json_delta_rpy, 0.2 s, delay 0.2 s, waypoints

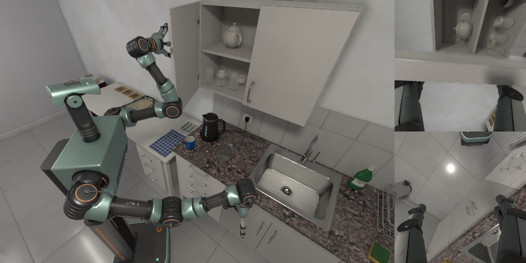R 657 -238 1162, 0 0 -100, 0 100 0, 126, tips 0 -75 146, 12 74 147, -12 74 147. L 407 408 1776, 59 80 -10, 0 -12 -99, 126, tips 0 75 145, 12 -74 147, -12 -74 146. Camera 430 -591 2010, 8 76 -65, 99 -11 0

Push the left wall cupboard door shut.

{"right": {"position": {"x": 0.6, "y": 1.2, "z": 0.0}, "rotation": {"roll": 0.0, "pitch": -0.1, "yaw": 0.0}}, "left": {"position": {"x": 48.9, "y": -11.6, "z": -1.3}, "rotation": {"roll": -1.4, "pitch": 1.2, "yaw": -3.5}, "thumb": {"thumb_x": 0.0, "thumb_y": -0.1, "thumb_z": 0.0}, "middle": {"middle_x": 0.0, "middle_y": -0.3, "middle_z": -0.5}}}
